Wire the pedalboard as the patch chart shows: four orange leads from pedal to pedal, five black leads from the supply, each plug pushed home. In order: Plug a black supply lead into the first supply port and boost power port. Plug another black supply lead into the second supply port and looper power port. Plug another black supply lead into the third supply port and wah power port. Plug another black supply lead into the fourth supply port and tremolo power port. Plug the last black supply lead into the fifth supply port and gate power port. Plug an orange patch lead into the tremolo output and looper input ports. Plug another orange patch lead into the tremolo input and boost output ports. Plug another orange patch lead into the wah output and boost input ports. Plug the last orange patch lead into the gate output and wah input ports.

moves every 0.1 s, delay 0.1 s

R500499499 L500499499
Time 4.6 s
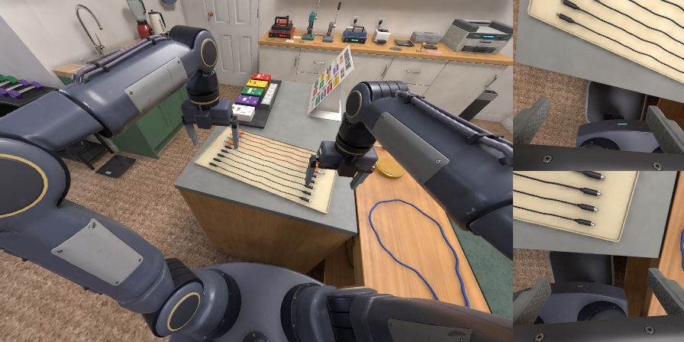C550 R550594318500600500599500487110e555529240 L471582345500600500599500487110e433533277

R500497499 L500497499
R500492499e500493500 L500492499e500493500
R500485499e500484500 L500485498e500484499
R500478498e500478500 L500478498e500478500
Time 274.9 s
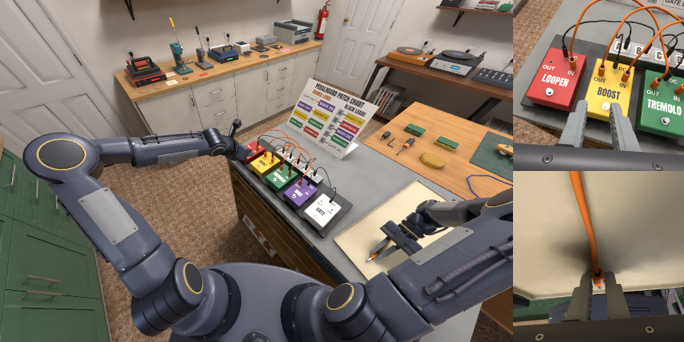C550 R607667290439570464550499413013e612562277 L493627385545571554577500436025e408559307

hold
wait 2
R500490500501500499500
R502479501502500498500
R510466505505500493500
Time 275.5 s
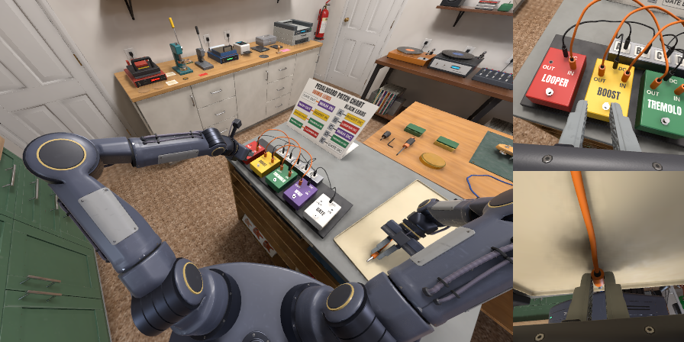C550 R607663291440572465550500413013e610559276 L493627385545571554577500436025e408559307

R519458510508499489500
R526453514511498484500
R530455516512498482500
R533455518513498481500
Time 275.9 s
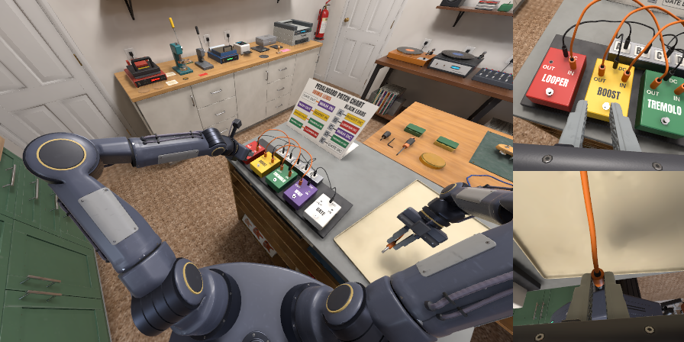C550 R618645296457587476552501414013e600546265 L493627385545571554577500436025e409559307

R533456518514498481500
R534456518514498481500
R535457519514498481500
R536460520513498481500
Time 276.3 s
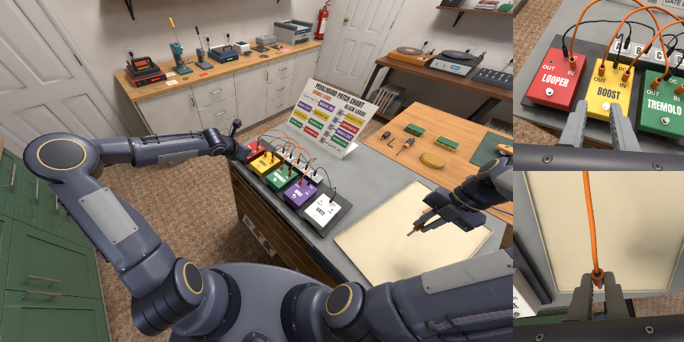C550 R632627304483598493555504416013e592539256 L493627385545571554577500436025e409559308

R539461521514498480500
R540463522514498481500
R542464523514498480500
R544466523513498480500
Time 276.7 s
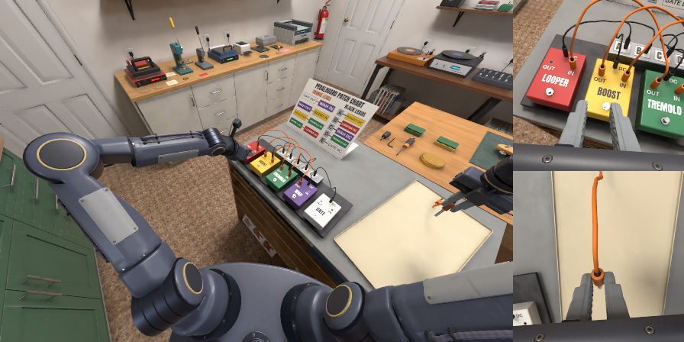C550 R649611314511599512558504419013e589537252 L493627385545571554577500436025e409559308

R546467524514498480500
R547469525514498481500
R548470526514498480500
R546472525513498481500
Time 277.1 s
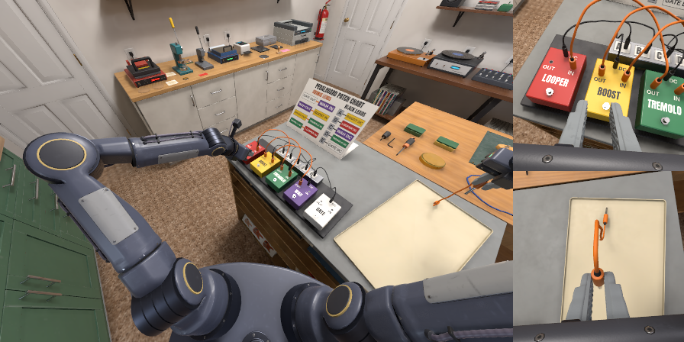C550 R669598325537587531562502421013e590538254 L493627385545571554577500436025e408559308

R545473524513498481500
R542474522512498483500
R537476520511499485500
R531476516508499489500
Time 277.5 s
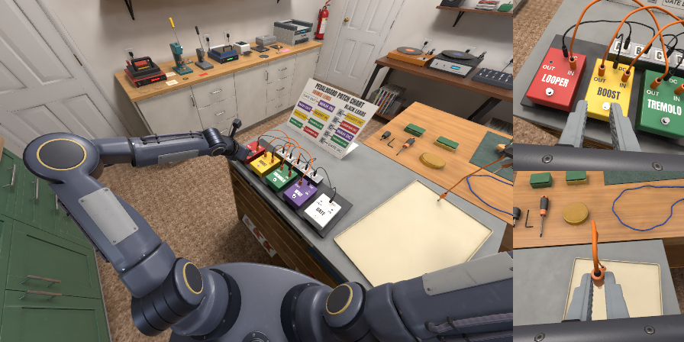C550 R687587334555570546564500423013e594540258 L493627385545571554577500436025e408559308

R524477513505500494500 L500499498500500500540
R519478510502500497500 L505500494500501500540
R515480508 L512500489500501500540
R511484505 L523501481500501500540
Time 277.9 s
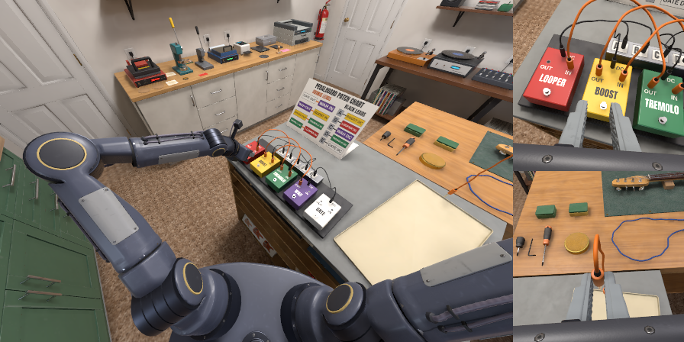C550 R696578339559565549564499423013e599545263 L496628383546571554576500435025e410558307

R507488503 L532501474500502500540
R500490500 L537501471500503500540e521491506
R493490498500500501500 L538501469500503500540e521494509
R485490496499500502500 L538502469500503500537
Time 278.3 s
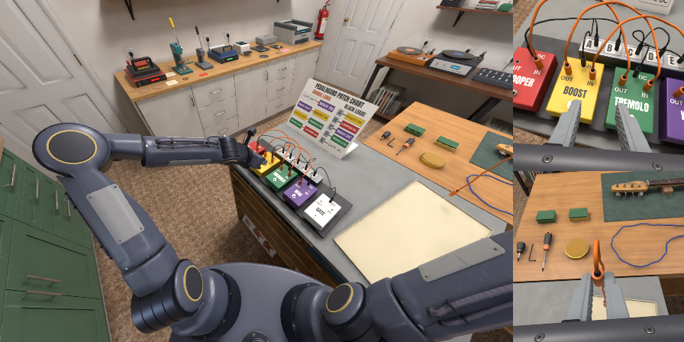C550 R697574340558565549564500423013e600546265 L510628372547571552574500433053e418554309

R481490495497500503500 L538502469500503500500
R476490494496500504500 L539502469500503500500
R471491493496500505500 L539502469500503500500
R466493491496500505500 L537501469500503500500
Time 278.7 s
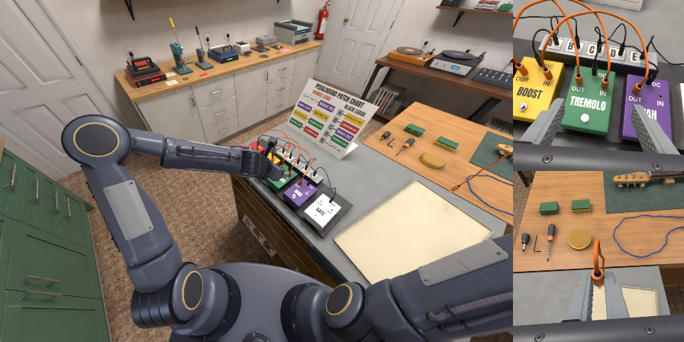C550 R687570338555570545564499423013e595542262 L527630359549571550571501430075e429553314

R462495490495500506500 L538501469500503500500e528505515
R456496489494500508500 L539502468500503499500
R452497489493500508500 L538502470500503499500
R446497488492500509500 L539501469500503500500
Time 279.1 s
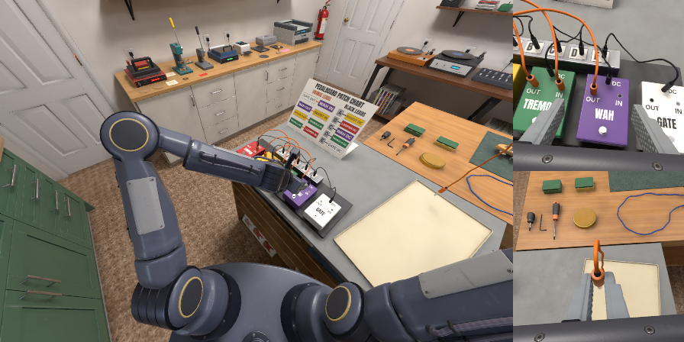C550 R670569334548579539564500423013e588537256 L544631346552571548568500427075e443555320

R443497487492500510500 L538501469500503500500
R442496486492500510500 L538501469500503500500
R441496486491500510500 L538501469500503500500
R441496487491500510500 L538501469500503500500e540509503
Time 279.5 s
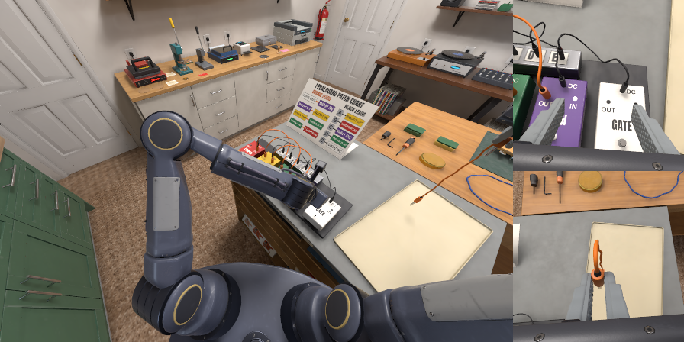C550 R647568329536588530564499423013e583534248 L560631334553571546565501424075e459557322

R440497487491500510500 L539502469500503499500
R443497487492500510500 L540504471500503499500
R449497488493500509500 L539506474
R454497489494499508500 L541511477500502500500
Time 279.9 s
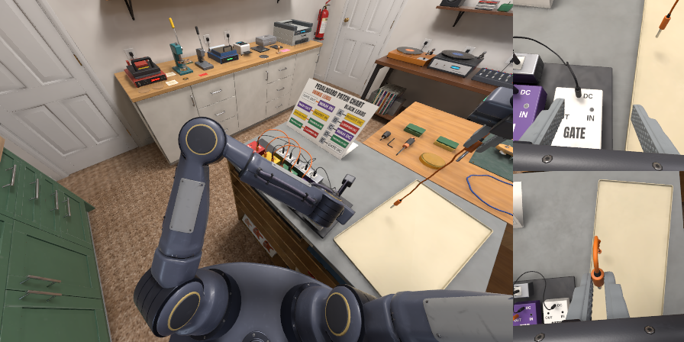C550 R624567324524595519564499423013e581534244 L577633322555571544562500422075e477561321

R459498491494500507500 L541515483501502500500
R462499492495500507500 L540520489
R467499493495500506500 L536523495500501499500e535526498
R473498493496500505500 L526519499
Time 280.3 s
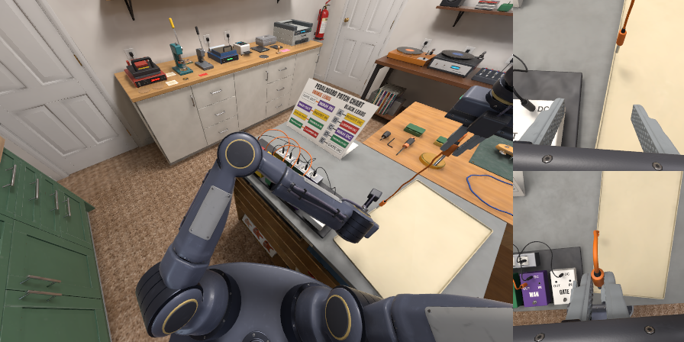C550 R609567321515598512564500423013e581534242 L594642317555571543561501421075e494570318

R478499495497500504500 L516513501
R482499496 L507506501
R487499496499500502500 L502502500
R493499497499500501500
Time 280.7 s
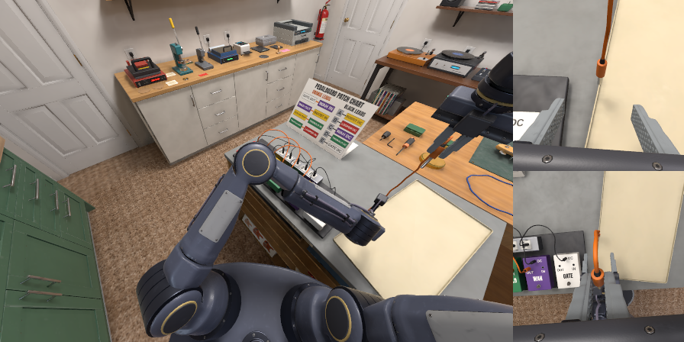C550 R602567320511599509564500423013e581533242 L599646318556571543561500421075e498574318

R497499499
hold
hold
hold
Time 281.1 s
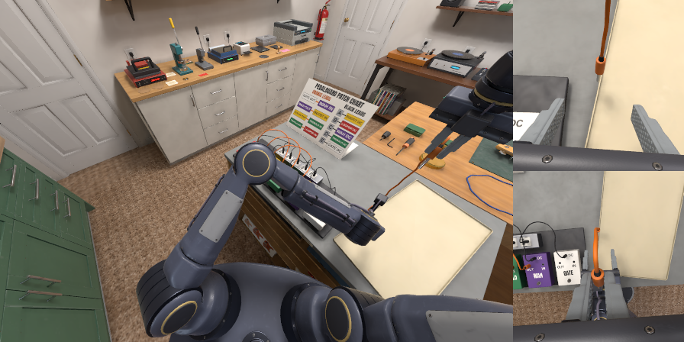C550 R602567320511599508564500423013e581534242 L599646318556571543561500421075e498574318

hold
L498499499
R498499498
L498498499
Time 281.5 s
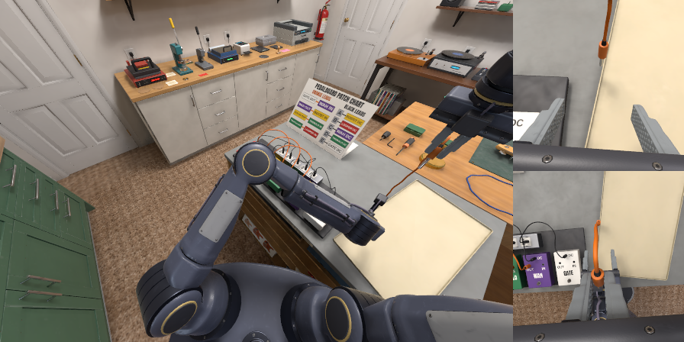C550 R602567320511599509564500423013e581534242 L598646318556571543561500421075e498573318

hold
hold
hold
hold
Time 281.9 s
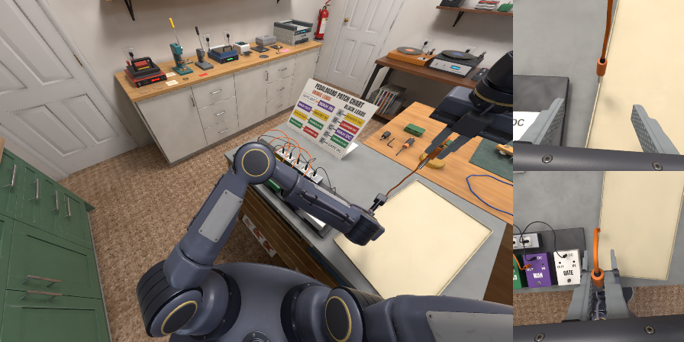C550 R601567320511599509564500423013e581534242 L598646318556571543561500421075e498573318

hold
hold
L501500501
L504500504
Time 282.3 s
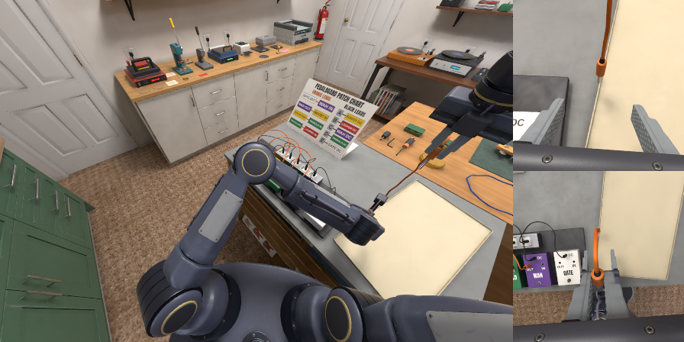C550 R602567320511599509564500423013e581534242 L599646318556571543561500421075e498573318

L506499505
L506498504
L503499502
hold
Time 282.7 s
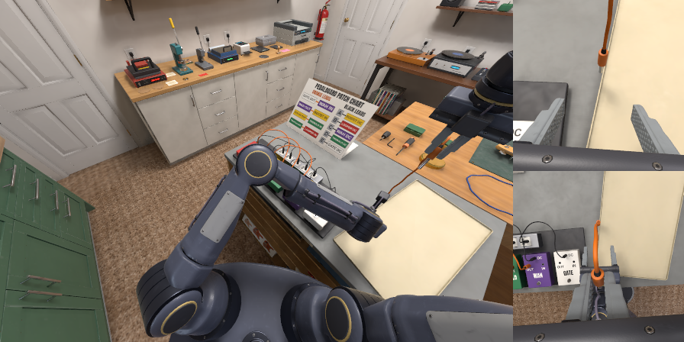C550 R601567320511599509564500423013e581534242 L601646320556571543561500421075e499575318

hold
hold
hold
hold
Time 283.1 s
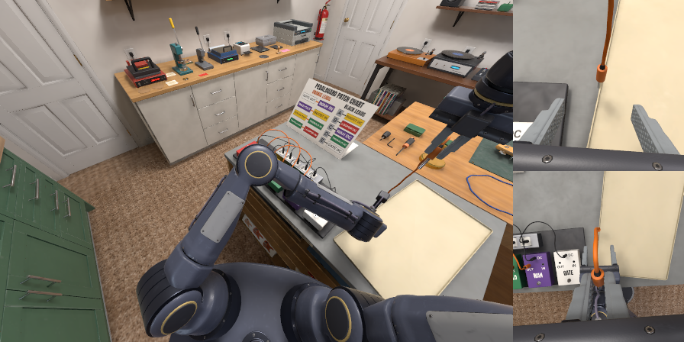C550 R601567320511599509564500423013e581534242 L601646320556571543561500421075e499575318

hold
hold
L503503502499500501465
L507507505499500503500
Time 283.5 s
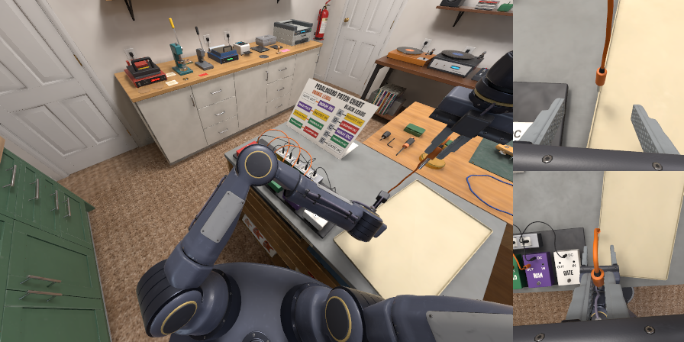C550 R602567320511599509564500423013e581534242 L602646320556571543561500421075e500575318

L514508509499500503500
L518506513499500502500
L517503513
L512500510
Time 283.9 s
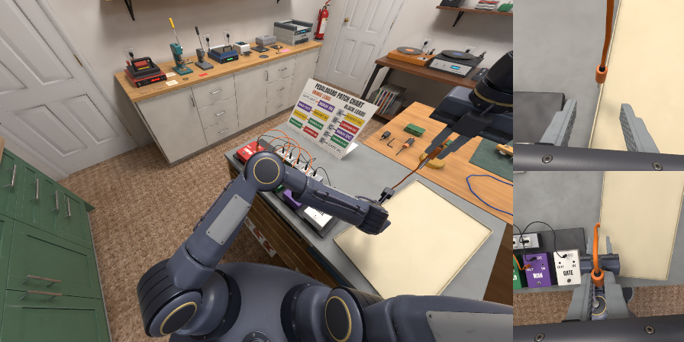C550 R601567320511599509564500423013e581534242 L609650325553574541561501421040e505581317

L505499504
hold
hold
L499498500500500500460
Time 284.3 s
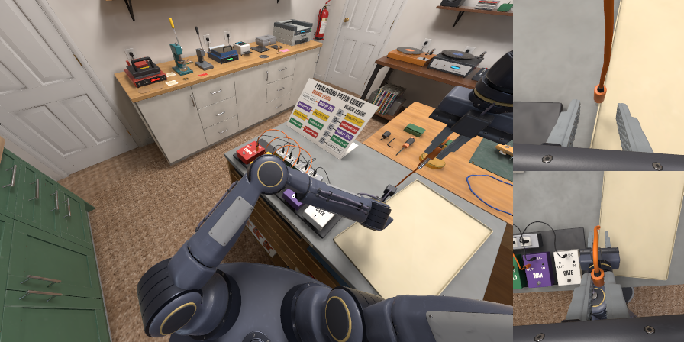C550 R601567320511599509564500423013e581534242 L610650326553574542561501421040e506582317

hold
hold
hold
hold
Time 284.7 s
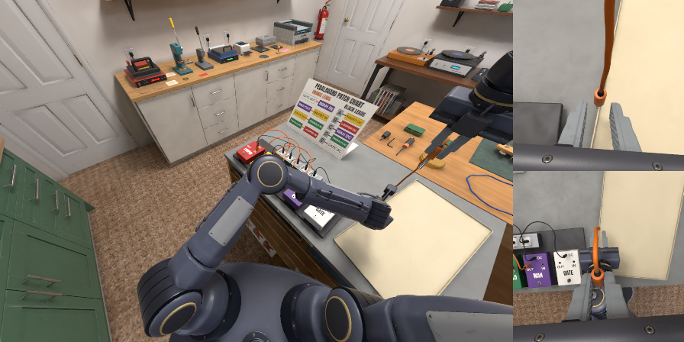C550 R601567320511599509564500423013e581534242 L610649327553574541561501421011e506582317

hold
hold
hold
L499499499500500500540
L499499499500500500540
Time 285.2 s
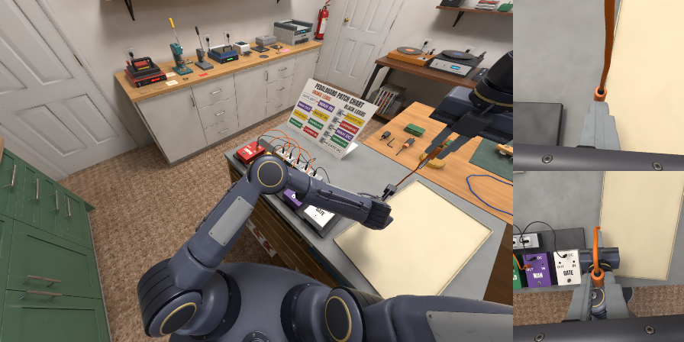C550 R601567320511599509564500423013e581534242 L610649327553574541561501421000e506582317

L499499499500500499540
L499499499500500499540
L499499499500500500540
L499499499500500500540
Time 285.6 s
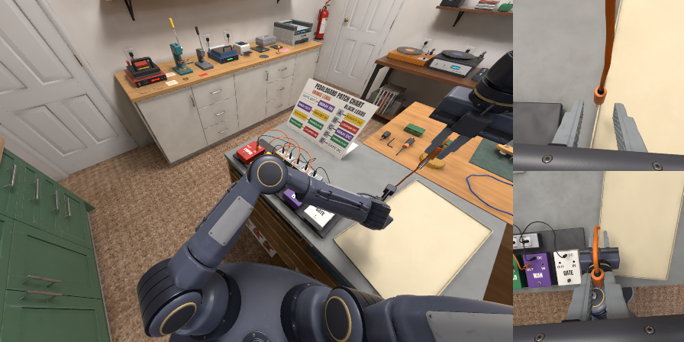C550 R601567320511599509564500423013e581534242 L610649327553574541561501421048e506582317

L499499499500500500528
hold
hold
hold
L496498497
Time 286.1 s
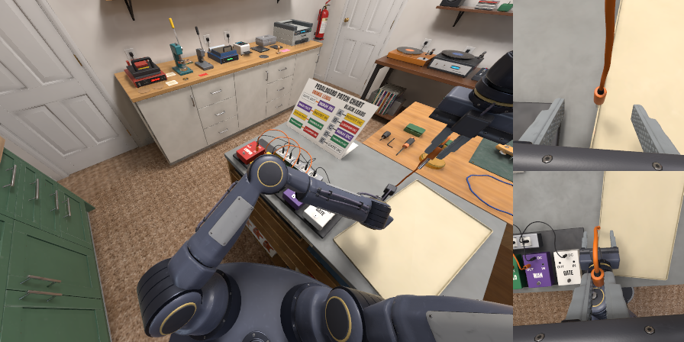C550 R601567320511599509564500423013e581534242 L610649327553574541561501421076e506582317

L492496494501500499500
L486494490501500498500
L481493486501500498500e488489504
L481492486502500498500
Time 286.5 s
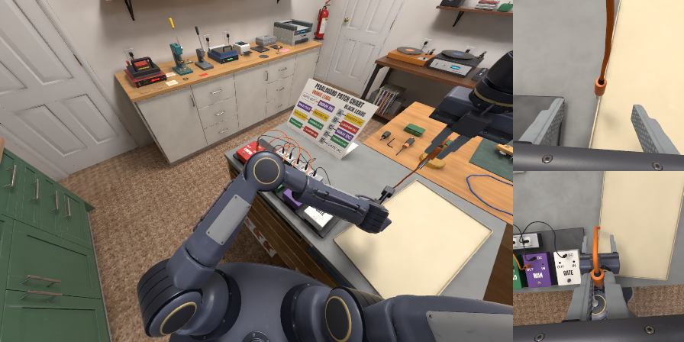C550 R601567320511599509564500423013e581534242 L606647323555572542561500421076e502578318

L484493488
L489496492501500499500
hold
hold
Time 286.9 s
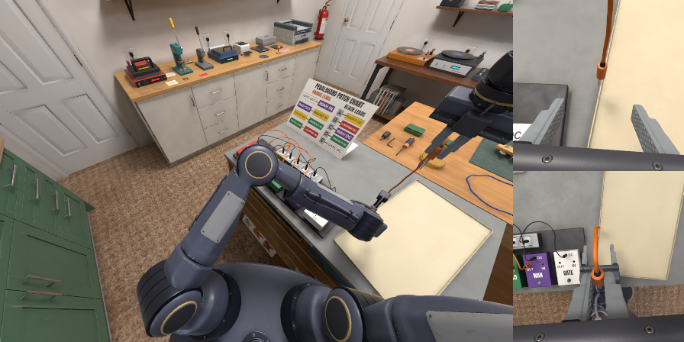C550 R602567320511599509564500423013e581533242 L601646320556571543561501420076e499575318

hold
hold
L503501501500500500465
L507503504
L512506509
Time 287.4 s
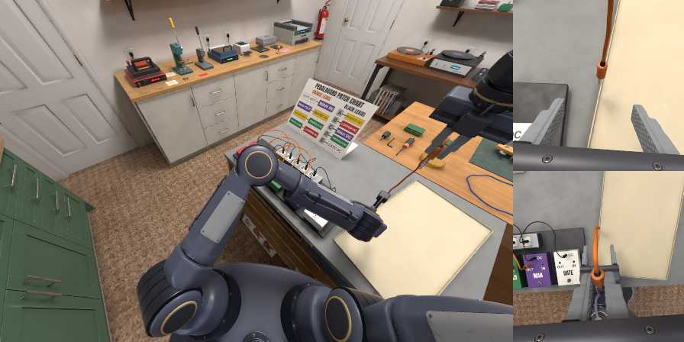C550 R602567320511599509564500423013e581533242 L602646321556571543561501421075e501576318

L517507513
L519505514
L518502514
L515500511
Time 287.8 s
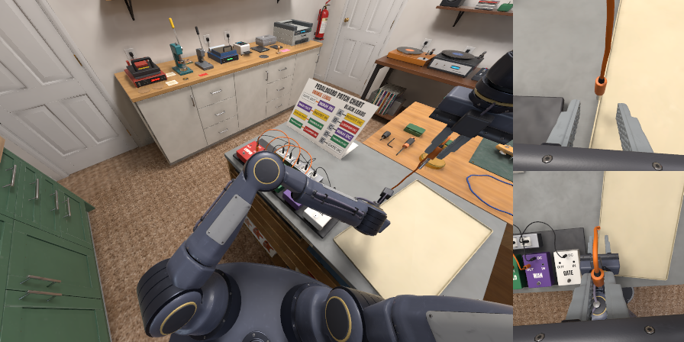C550 R601567320511599509564500423013e581533242 L610649326556571543561501421041e505581317

L510500508
hold
hold
hold
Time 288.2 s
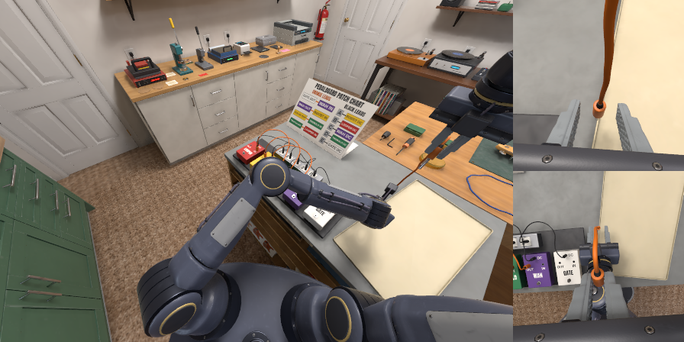C550 R601567320511599509564500423013e580533242 L614649329556571543561501421041e507583316

L499499499500500500460
hold
L499499499
hold
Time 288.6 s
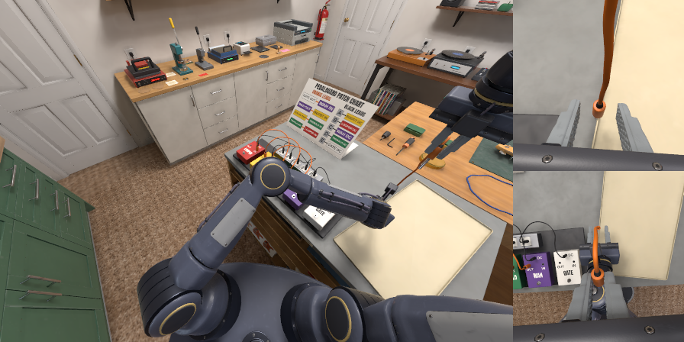C550 R601567320511599509564500423013e581533242 L614649329556571543561501421030e507583316

hold
hold
hold
hold
R497501502 L494494497
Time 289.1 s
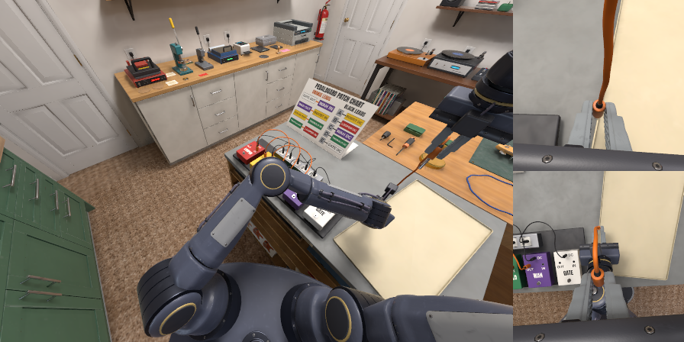C550 R601567320511599509564500423013e581533242 L614649329556571543561501421013e507583316

R496503504501501499500 L487487493
R495505505501501498500 L478479489
R495505506502501498500 L470472486e475475506
R494509509502502497500 L463468486e468472507
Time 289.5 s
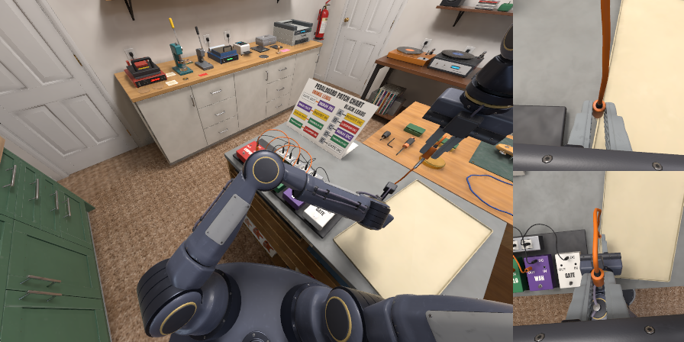C550 R600569322513599510563500423013e581534242 L606642325556571543561501420013e500575318

R493512512502503497500 L458469489
R492514513503503496500 L454474498
R492515514503503496500 L451479508500500500500
R492517514503503496500 L450485517e450483510
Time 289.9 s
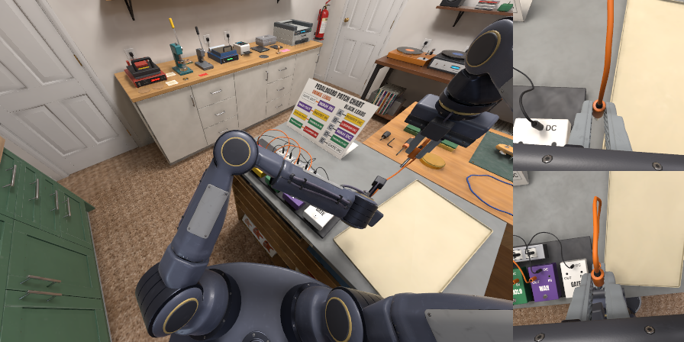C550 R598575328519597512560499420013e581534244 L587631325556570543561501420013e483563320

R492518514503503497500 L451489521e450488510
R492519513503503497500 L452491523
R492519513503503496500 L451491523
R493518512503503496500 L451492523
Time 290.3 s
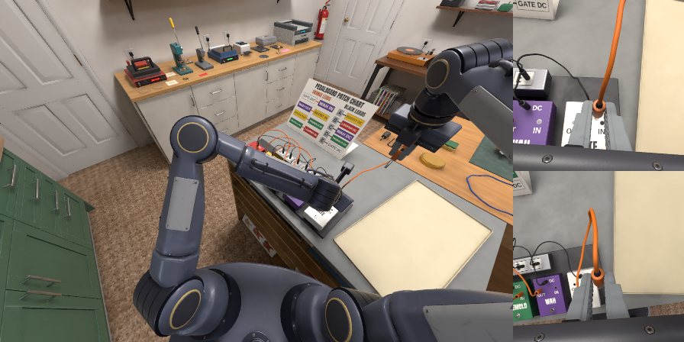C550 R595583334524596515556499417013e581534247 L568627334556571543560500420013e463558323

R493517511503502497500 L454494525500500499500
R494517510502502498500 L465506526
R494518509502502498500 L478518528e480512509
R496514507502502498500 L496528524e500521517
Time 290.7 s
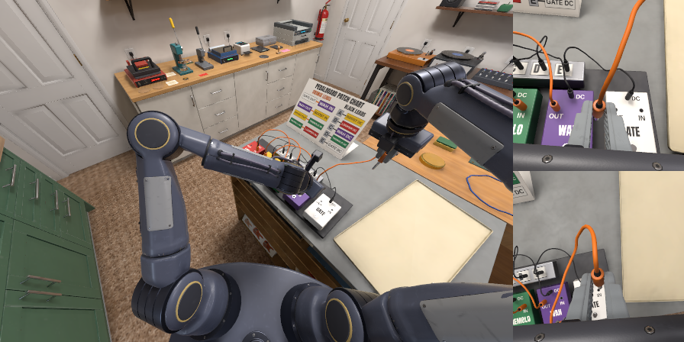C550 R593591339528594517553499415013e582534251 L553629345557570543560500420013e448558323

R497509504 L509531519
R498506503501501499500 L514526511
R498506502 L511518507
R498504501 L505509503
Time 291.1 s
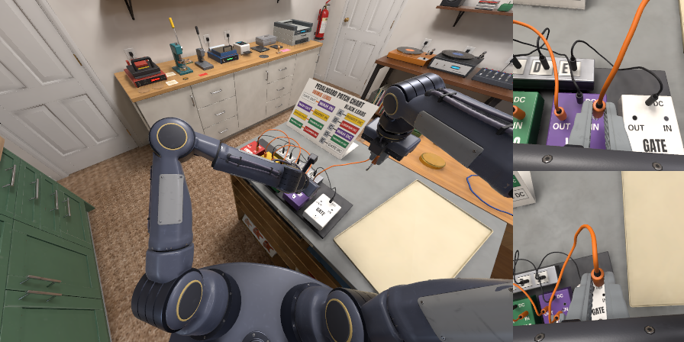C550 R592595341530594518552500414013e582534252 L557640351557570543560500420013e453566329

R498501500500500499500
R499499499
hold
L499499499
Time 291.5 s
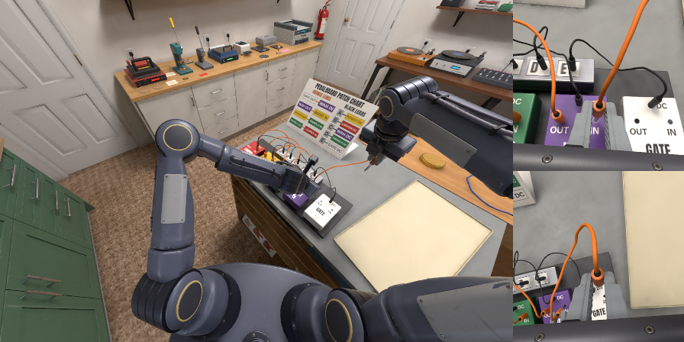C550 R592595341531594518552499414013e582534253 L558641352557570543560500420013e453567330

hold
hold
R500499499
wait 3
L499503500
L499506500
L499507500
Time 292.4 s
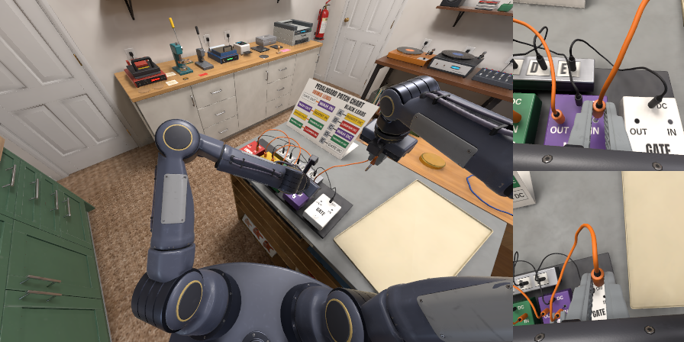C550 R592595341531594518552499414013e582534253 L558642352557570543560500420013e454568330

L499505499
L499505499
L499506499
L499509499
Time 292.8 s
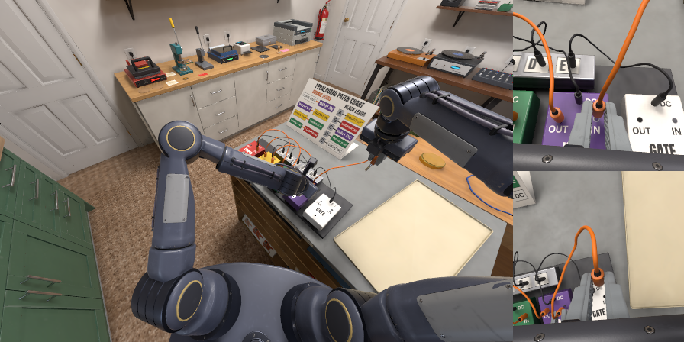C550 R592595341531594518552499414013e582534253 L558645352557570543560500420013e454569331

L499511499
L498512499
L498514498
L498515498
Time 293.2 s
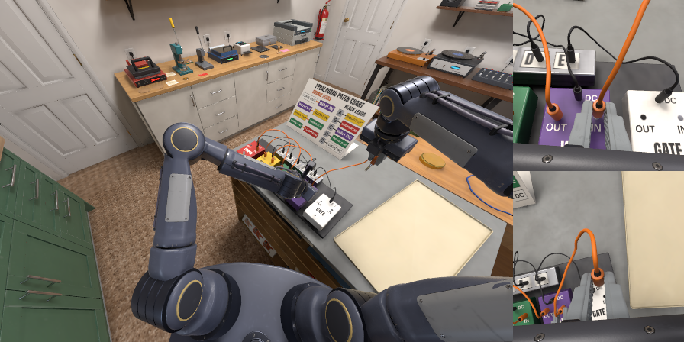C550 R592595341531594518552499414013e582534253 L558649352557569543560500420013e455572333

L498517498
L498515498
hold
L498503498
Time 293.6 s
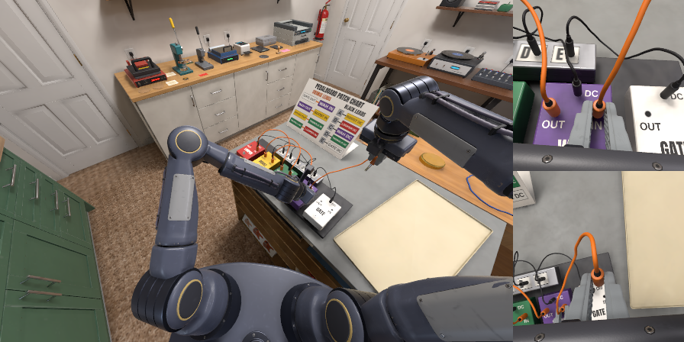C550 R592595341531594518552499414013e582534253 L558652352558568544560500420013e455575335

L499499499
L499498499
hold
hold
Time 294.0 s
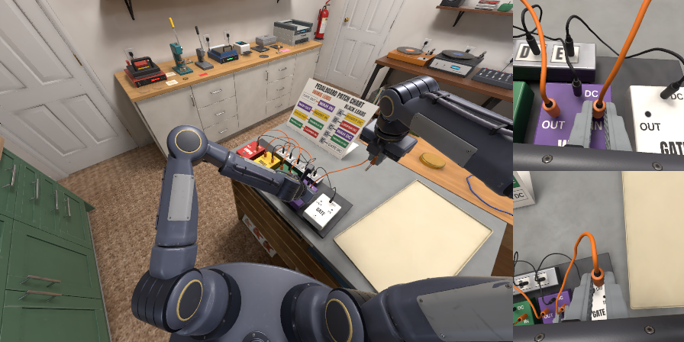C550 R592595341531594518552499414013e582534253 L558651352557570543560500420013e455574334

L499498499500500500512
hold
hold
hold
hold
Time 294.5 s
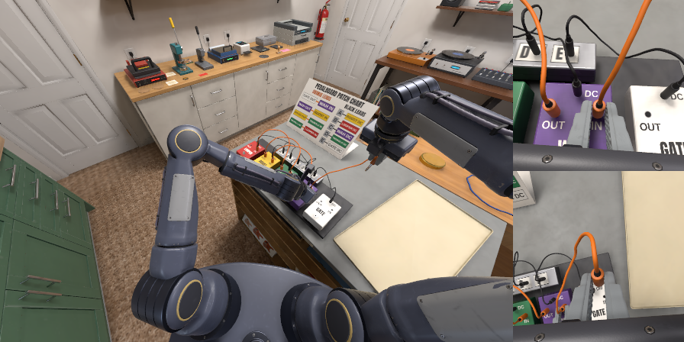C550 R592595341531594518552499414013e582534253 L558651352557570543560500420025e455574334

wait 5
L499500499
hold
L499500499
hold
hold
L494494495
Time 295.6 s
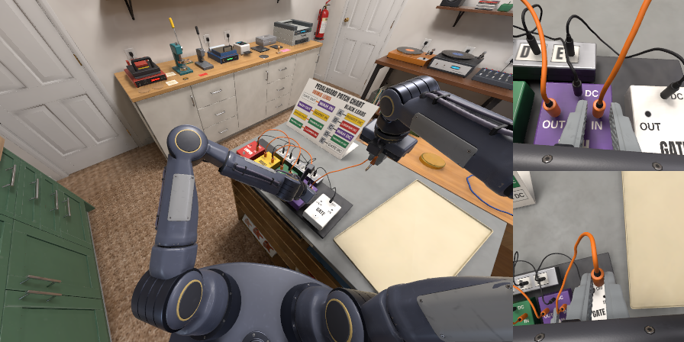C550 R592595341531594518552499414013e582534253 L558651352557570543560500420025e455574334

L489486491
L483477487
L480471484
R496503500501500498500 L475463483
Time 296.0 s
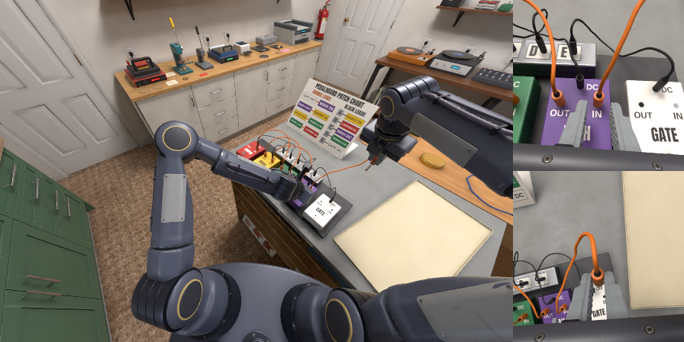C550 R592595341531594518552499414013e582534253 L552643347557570543560500420025e449566329

R491508501503501495500 L471460487500499500500
R484515503505502491500 L463466500500497501500
R480521505507502488500 L456477514500495501500e462481473
R477526507508502486500e499502518 L453488526500493500500
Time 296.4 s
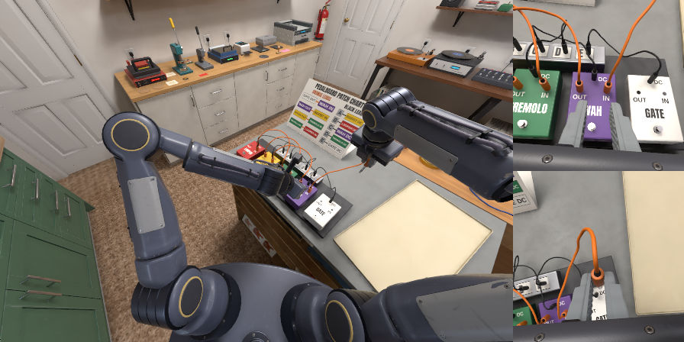C550 R587601343542588523549499413013e581534255 L537630348555570546564500423025e435554317

R475528507509502484500 L453495532500493500500
R474529504509502485500 L454498534499493500500
R473531501508502487500 L454498535500492500500
R475533495506502491500 L456498532500493500500
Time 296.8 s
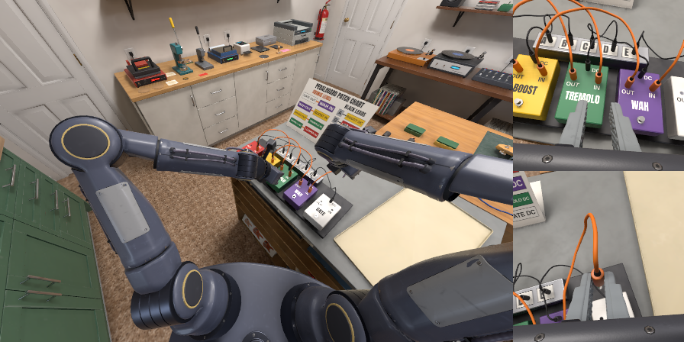C550 R577614345560574531547499412013e579535267 L518628362550570551571500430025e423552309

R478536489503501495500 L459498530500493501500
R482536487 L468498523500495501500e485503494
R487537488500500500500 L479499515500496500500e489504498
R492535491 L490499507500498500500
